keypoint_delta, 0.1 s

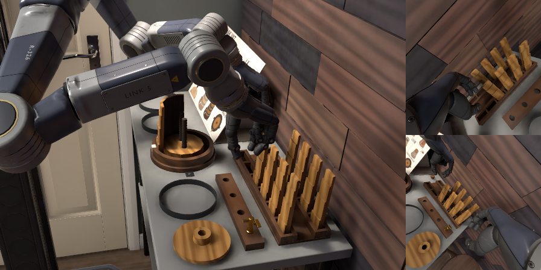R 94 429 695, 0 100 0, 84 0 54, 26, tips 15 26 124, 24 67 125, 6 67 125, -10 40 66, -21 39 59. L 135 499 988, -1 100 0, -100 -1 3, 23, tips 14 -28 124, 24 -66 125, 7 -66 125, -10 -40 66, -21 -39 59. Base. Camera 703, 1 50 87, 100 -3 0

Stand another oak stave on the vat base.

R500500500503500503496500498t500500500r500500500l500500500 L523503478505500494496499506t500500500i500501500m500500500r500499499l499500500 B500500500
